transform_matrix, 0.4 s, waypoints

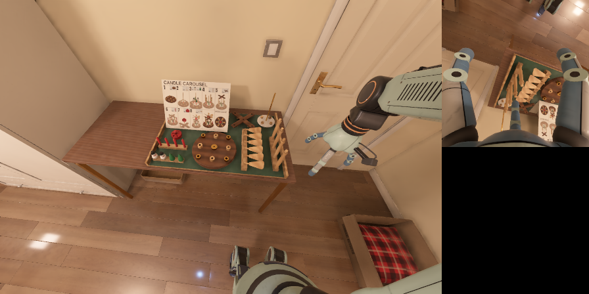R 402 -54 300, 0 0 -100, 0 100 0, 142, tips 0 -82 147, 71 41 147, -71 41 147. Base. Camera 39 226 744, 58 15 -80, 25 -97 0
matrix: -1.000 0.000 0.004 0.402 0.000 1.000 0.002 -0.054 -0.004 0.002 -1.000 0.300; gripper: 0.142; thumb: 0.000 -0.082 0.147; index: 0.071 0.041 0.147; middle: -0.071 0.041 0.147
base: 0.000 0.000 0.000

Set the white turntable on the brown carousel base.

matrix: -1.000 0.000 0.000 0.405 0.000 1.000 0.000 -0.052 0.000 0.000 -1.000 0.299
base: 0.063 0.050 0.047
